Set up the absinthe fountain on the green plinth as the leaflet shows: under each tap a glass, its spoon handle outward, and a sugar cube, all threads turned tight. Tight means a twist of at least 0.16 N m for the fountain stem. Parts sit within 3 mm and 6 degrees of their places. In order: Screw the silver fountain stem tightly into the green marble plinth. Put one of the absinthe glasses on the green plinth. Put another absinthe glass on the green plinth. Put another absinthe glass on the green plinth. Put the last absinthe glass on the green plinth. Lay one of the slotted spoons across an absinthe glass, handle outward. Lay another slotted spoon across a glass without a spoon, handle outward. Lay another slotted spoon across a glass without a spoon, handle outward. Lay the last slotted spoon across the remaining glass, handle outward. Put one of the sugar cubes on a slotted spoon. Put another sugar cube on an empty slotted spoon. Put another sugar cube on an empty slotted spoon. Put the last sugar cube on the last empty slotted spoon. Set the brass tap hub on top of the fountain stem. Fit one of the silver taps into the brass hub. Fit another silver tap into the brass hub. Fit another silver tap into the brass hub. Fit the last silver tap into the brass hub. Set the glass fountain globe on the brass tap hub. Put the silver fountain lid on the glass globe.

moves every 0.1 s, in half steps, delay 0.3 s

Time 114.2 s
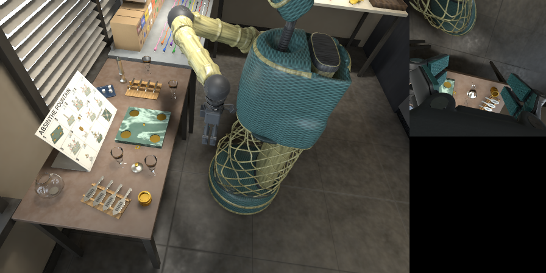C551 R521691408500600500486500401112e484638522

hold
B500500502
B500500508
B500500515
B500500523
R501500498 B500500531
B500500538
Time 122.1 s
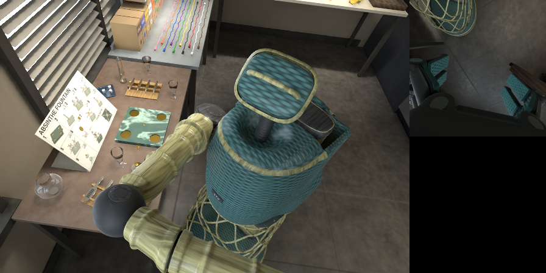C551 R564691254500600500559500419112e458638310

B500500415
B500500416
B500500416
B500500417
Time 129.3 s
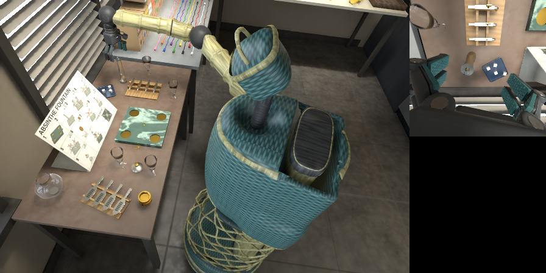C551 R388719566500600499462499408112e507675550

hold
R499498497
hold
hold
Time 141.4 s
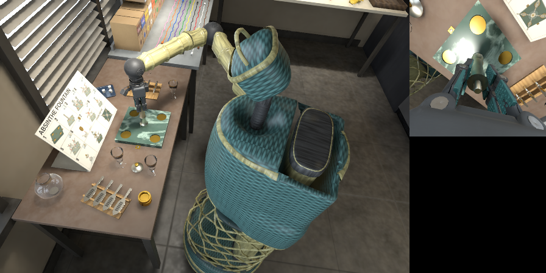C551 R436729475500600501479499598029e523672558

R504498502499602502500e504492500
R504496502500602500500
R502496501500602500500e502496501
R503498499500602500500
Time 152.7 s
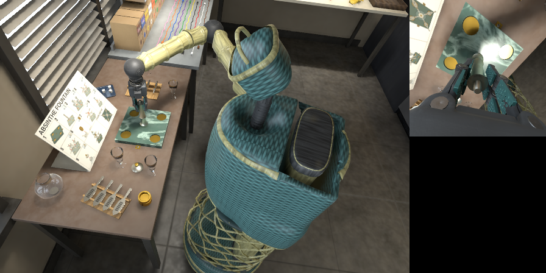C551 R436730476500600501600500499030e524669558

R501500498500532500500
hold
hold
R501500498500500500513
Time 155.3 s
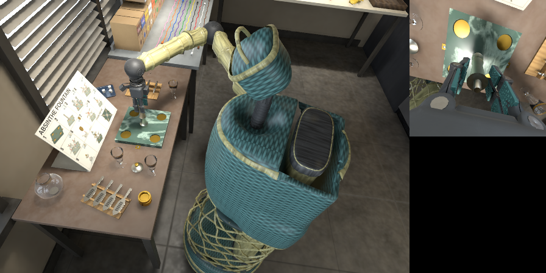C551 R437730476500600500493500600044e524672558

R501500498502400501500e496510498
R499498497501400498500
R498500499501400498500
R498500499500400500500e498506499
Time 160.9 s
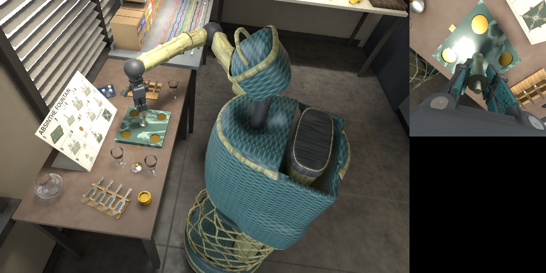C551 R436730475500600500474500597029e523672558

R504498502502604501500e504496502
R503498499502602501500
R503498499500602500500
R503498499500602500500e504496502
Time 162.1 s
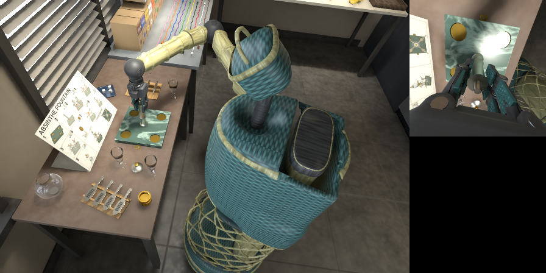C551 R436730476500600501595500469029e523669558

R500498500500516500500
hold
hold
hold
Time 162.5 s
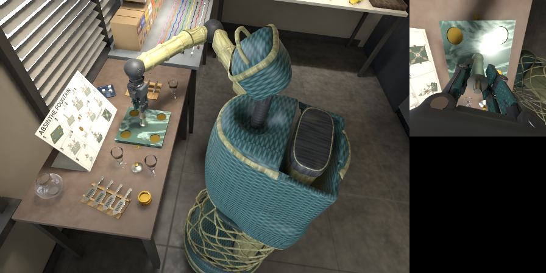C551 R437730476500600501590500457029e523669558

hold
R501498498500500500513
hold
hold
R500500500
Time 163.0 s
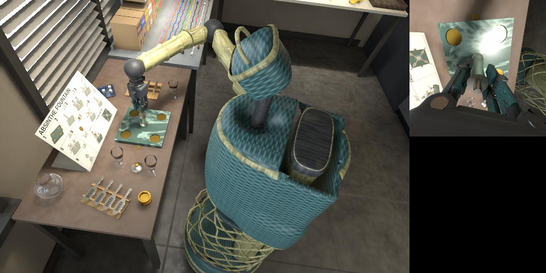C551 R437730476500600501589500455032e523669558

hold
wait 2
R501500498500478500500
R500500500500450500500
R500498500500424500500e500506500
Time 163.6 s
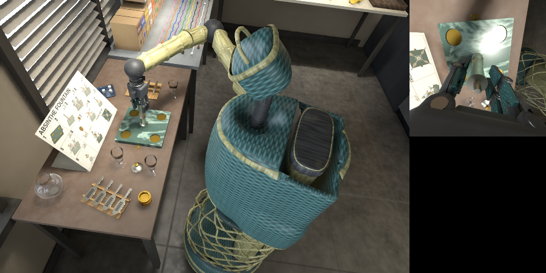C551 R437730476500600501589500455044e524669558

R500498500500408500500
R501500498500398500500e501512503
R499500497500398500500
R499500497500398500500
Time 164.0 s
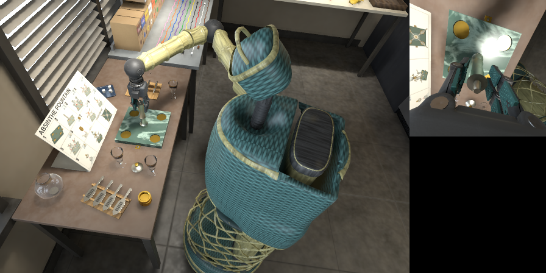C551 R437730476500600501600500506044e524669558

R500500500500396500500e500510500
R500498500500396500500
R500500500500398500500
R501500498500404500500e498506499
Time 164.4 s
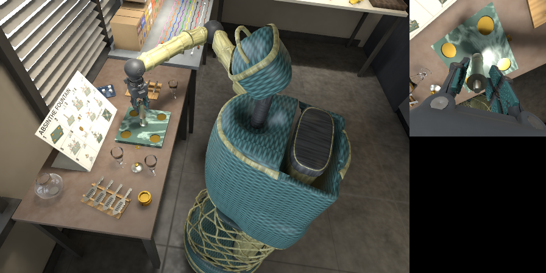C551 R437730476500600500567500574044e524671558

R501500498500420500500
R500500500500442500500
R500500500500472500500
R501500498500492500500
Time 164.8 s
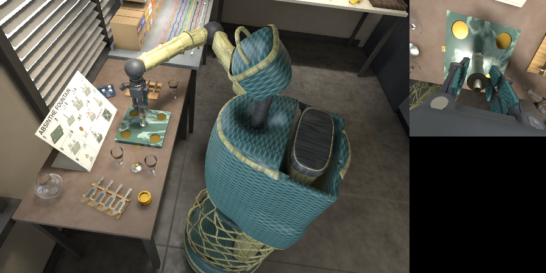C551 R437730475500600500504500600044e524672558

hold
hold
R498498499500500500460
R498498499500500500460
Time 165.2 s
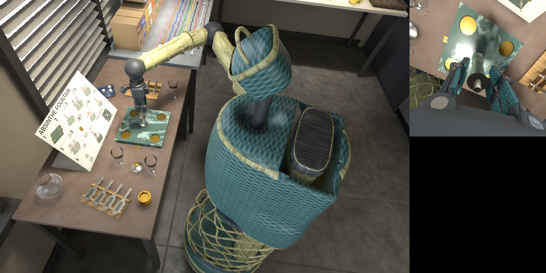C551 R437730476500600500491500600044e524672559

R500500500502500501460
R500500500502500501490
R500500500500500500490
R500500500500500500490
hold
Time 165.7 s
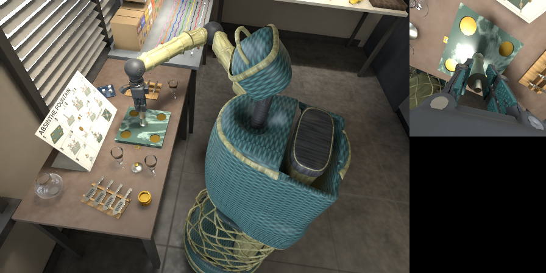C551 R437730475500600501491499600030e524672558

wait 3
R500500500500534500500e498506499
R500500500500568500500
R502500501500580500500
R500500500500580500500
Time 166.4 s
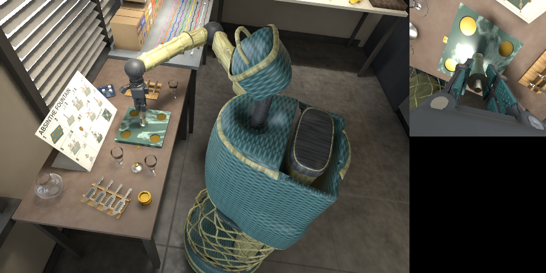C551 R437730475500600500493500600030e523673558

R500500500500580500500e500498500
R502500501500576500500
R502500501500548500500
hold
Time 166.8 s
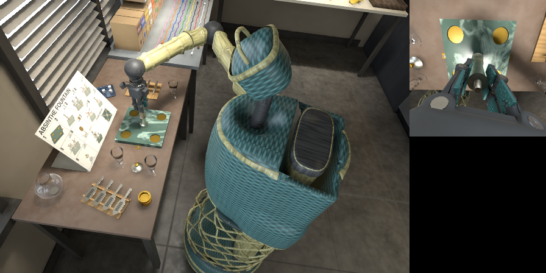C551 R437730475500600501550499586030e523671558

hold
hold
R500500500500506500500
R502500501500516500500
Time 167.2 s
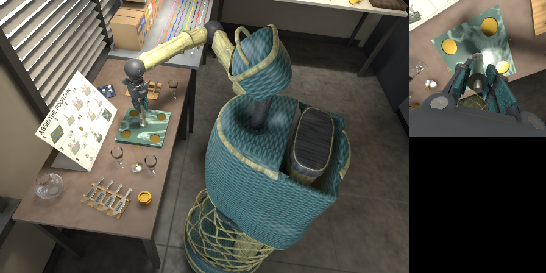C551 R437730475500600501573499568030e523671558

R502500501500524500500
R502500501500530500500
R502500501500532500500e500504500
R502500501500534500500
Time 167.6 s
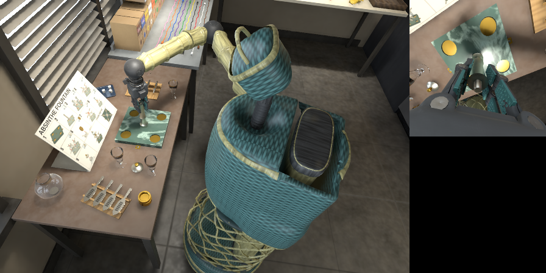C551 R437730475500600501578499562030e523670558

R502500501499534502500
R502500501499534502500
R502500501500534500500
R502500501500532500500
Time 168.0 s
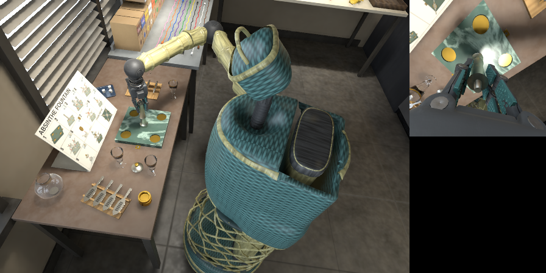C551 R437730475500600501591499541030e523670558

R502500501500526500500
R502500501500520500500
R502500501500512500500e502504501
hold
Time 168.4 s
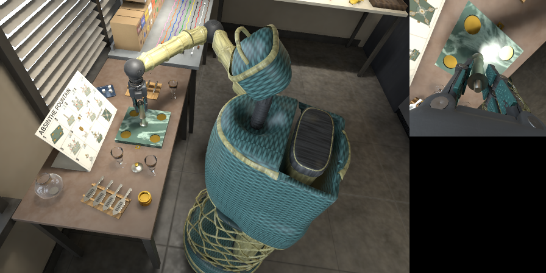C551 R436730475500600501598500518030e523669558

hold
hold
R500500500
hold
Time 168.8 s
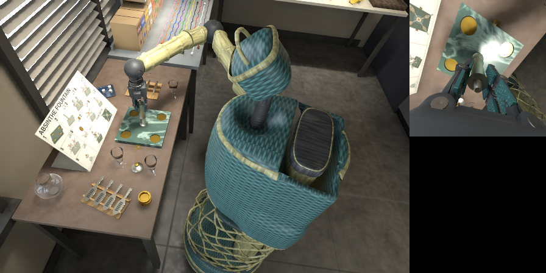C551 R436730475500600501599500511030e523670558

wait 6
R500500500500500500540
R500500500500500500540
R501500498500500500540
R501500498500500500532
hold
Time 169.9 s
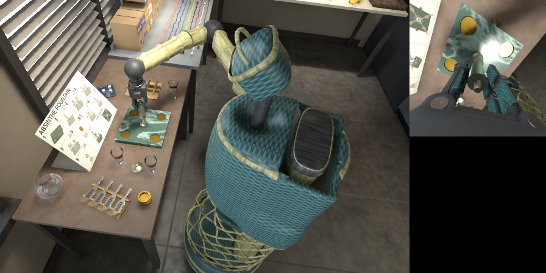C551 R436730475500600501599500511053e523670558

hold
hold
hold
R499472497500502500500
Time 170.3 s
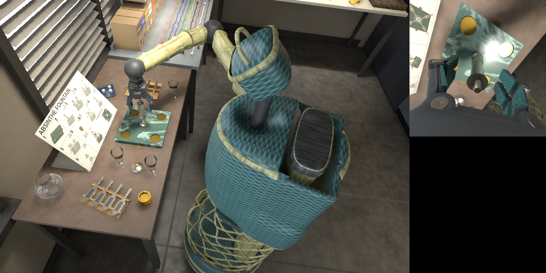C551 R437730475500600501599500511085e523670558

R499444493
R491432469499508502500
R482442439500516500500e451470473
R472478414500520500500e426482460
R468520403500522500500e414494452
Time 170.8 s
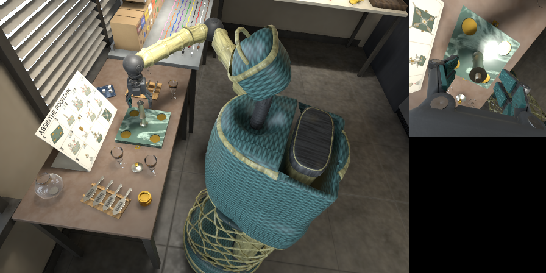C551 R436721473500600500600500508085e522665557

R469542401500524500500e412504449
R470548404500524500500e414510445
R469550401500524500500e414514441
R470548404499522502500e422518442
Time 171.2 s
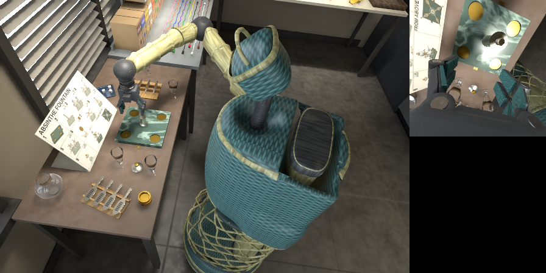C551 R429722453500600501600500492085e504662547

R475540420499520502500
R482532435499516502500
R482528442499514502500e458474454
R486522448497510501500e470412444
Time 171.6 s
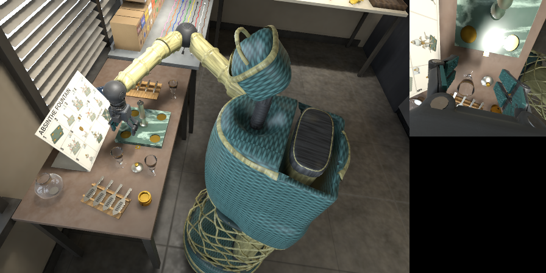C551 R423732434500600501597500475085e487665535

R494512463498504499500e486364439
R495504484500504500500e499352435
R492502494499506502500e504384444
R493504492499506502500e500436460
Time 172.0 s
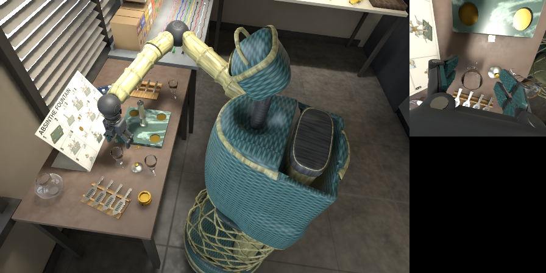C551 R420737423501600501595500468085e479649523

R496508487e495460466
R495508484500502500500e492460462
R496506482500504500500e493454456
R496506482500504500500e495452453
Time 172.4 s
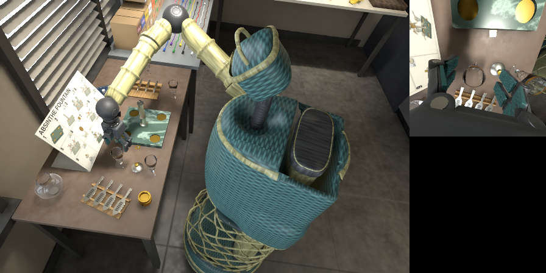C551 R418738421500600501593500465085e479632512

R493508478500506500500e492450440
R491510478500506500500e492450436
R494506486e496468460
Re499488488
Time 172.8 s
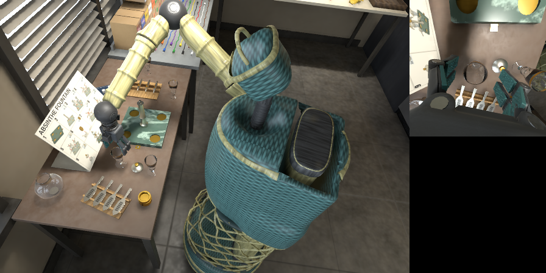C551 R417740417500600501592500461085e477621501

R501500503499500502500
R502500501
hold
hold
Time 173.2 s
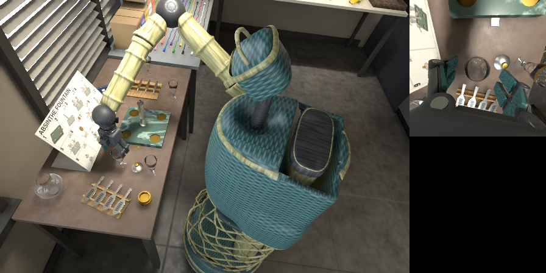C551 R416741415500600500592500460085e476617496

hold
hold
hold
R499518502
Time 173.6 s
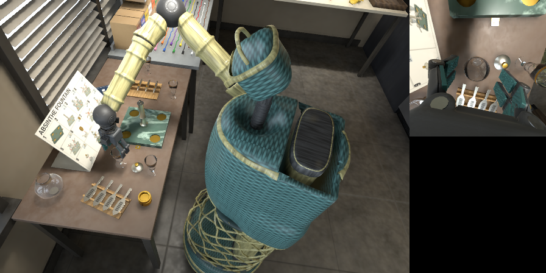C551 R417741415500600500592500460085e476617496

R497538505
R497540505e487510487
R499528502e491502482
R501512498
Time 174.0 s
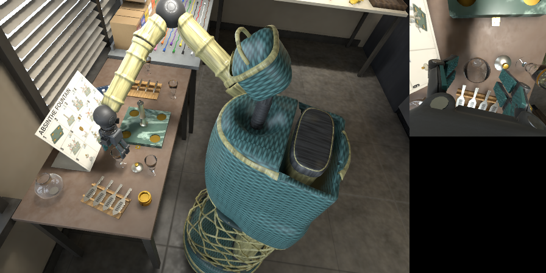C551 R416745416500600500592500460085e475619496

hold
hold
hold
hold
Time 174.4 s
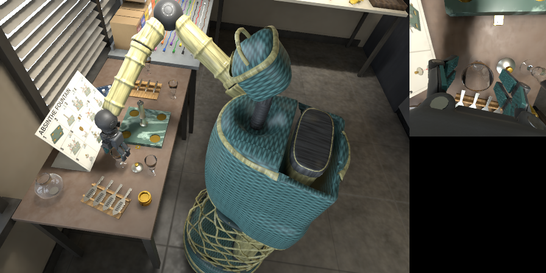C551 R416749416500600500592500460085e474619493

hold
hold
hold
R501500498500500500465
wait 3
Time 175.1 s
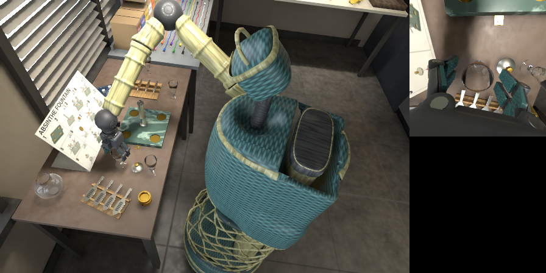C551 R416749416500600500592500460082e474619493

hold
hold
R501500498500500500493
R501500498500500500504
hold
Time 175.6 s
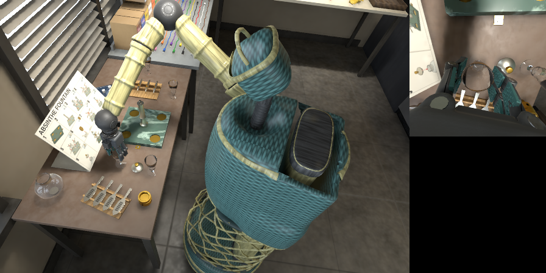C551 R416749416500600500592500460055e474619493

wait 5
R500502500
hold
hold
R500478504e512478495
R499454515e528444480
